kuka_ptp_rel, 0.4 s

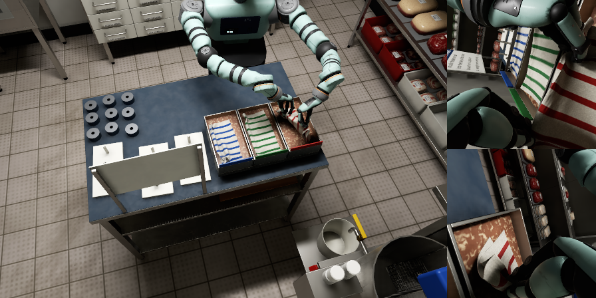R joints 106 15 -61 45 124 -73 -52, 635 148 951, 41 14 -90, -35 94 -2, 0, tips 12 32 106, 19 42 106, 3 42 106. L joints 89 46 -30 59 107 -89 -39, 734 199 1008, 49 9 -87, -18 98 0, 0, tips 11 -36 105, 20 -42 106, 4 -42 106. Torso joints 149. Base. Camera 1436 -189 2075, -50 4 -87, 8 100 0

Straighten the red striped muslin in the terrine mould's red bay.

R: PTP_REL {A1 -0.14, A2 2.49, A3 0.43, A4 6.23, A5 -2.33, A6 5.15, A7 5.47}
L: PTP_REL {A1 0.91, A2 0.30, A3 0.32, A4 -1.34, A5 0.85, A6 -1.09, A7 -0.54}
